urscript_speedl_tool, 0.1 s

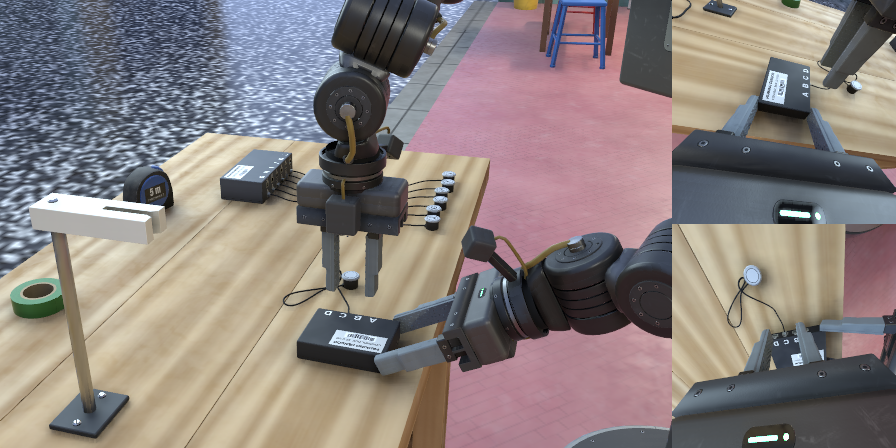R 16 416 741, 0 100 0, 96 0 -29, 34. L 62 448 669, -83 48 27, 31 0 95, 69. Camera 467, 0 42 91, 100 1 0

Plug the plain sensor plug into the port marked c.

speedl(in_tool([-0.001, 0.008, -0.010, -0.01, -0.31, 0.09]), a=5) # right
rq_move(84) # right
speedl(in_tool([0.000, 0.000, 0.000, 0.00, 0.00, 0.00]), a=5) # left
rq_move(41) # left
